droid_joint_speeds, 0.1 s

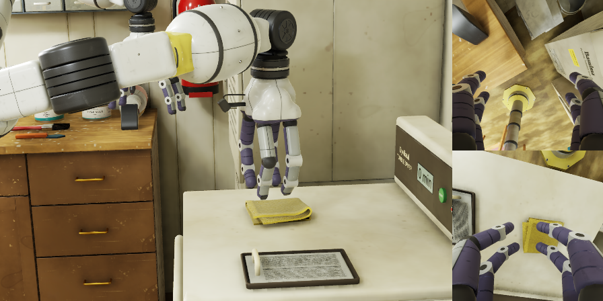R joints 107 31 -99 74 -75 94 121, 823 -300 982, -2 1 -100, -19 98 1, 54, tips 29 -45 234, 29 34 235, -29 34 235, -29 -34 235. L joints -13 130 13 114 -55 72 -5, 547 554 1008, 0 0 -100, 83 -55 0, 202, tips 29 117 235, 29 -117 234, -29 -117 234, -29 117 234. Torso joints 535. Camera 591 -1891 1471, 8 96 -25, 100 -9 -3

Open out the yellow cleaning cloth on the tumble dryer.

[-0.12, -0.11, -0.02, -0.26, -0.06, -0.07, -0.15, 0.81, 0.000, 0.039, 0.000, 0.000, 0.023, 0.000, 0.000, 0.024, 0.000, 0.000, -0.023, 0.000, -0.01, 0.00, 0.01, -0.01, 0.00, 0.00, 0.00, 0.00, 0.000, 0.000, 0.000, 0.000, 0.000, 0.000, 0.000, 0.000, 0.000, 0.000, 0.000, 0.000, 0.000]
